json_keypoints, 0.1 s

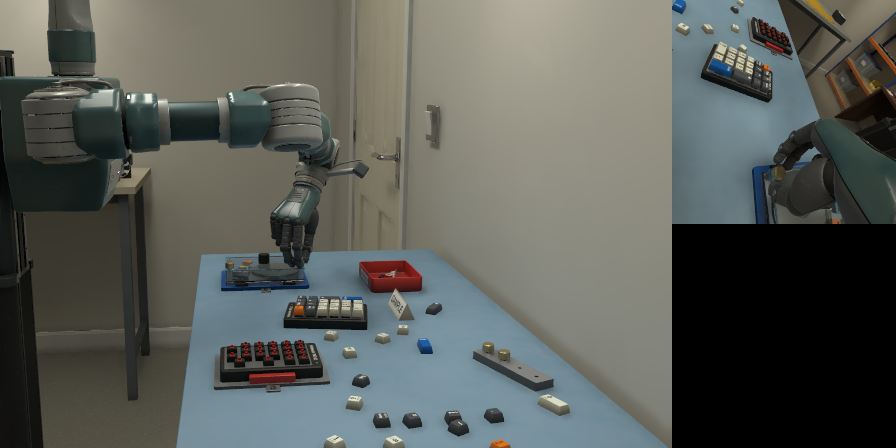R 441 67 905, 0 0 -100, -57 -82 0, 21, tips 15 29 125, 24 65 126, 7 65 125, -10 40 66, -21 39 59. Base. Camera 297 -1285 1246, 15 97 -20, 99 -15 1
{"arm": {"points": [441.5, 66.4, 1025.1, 453.2, 83.6, 905.1, 429.8, 49.6, 905.1], "thumb": [14.6, 28.8, 124.5], "index": [23.7, 65.2, 125.7], "middle": [6.5, 64.9, 125.5], "ring": [-9.7, 39.9, 65.6], "little": [-21.2, 38.8, 59.2]}, "base": [0.0, 0.0, 0.000]}

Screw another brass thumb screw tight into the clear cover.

{"arm": {"points": [441.0, 66.5, 1024.9, 444.9, 86.4, 904.8, 438.4, 45.6, 904.9], "thumb": [14.8, 28.4, 124.5], "index": [23.7, 65.1, 125.7], "ring": [-9.8, 39.9, 65.7], "little": [-21.5, 39.4, 58.6]}, "base": [0.1, 0.0, 0.000]}
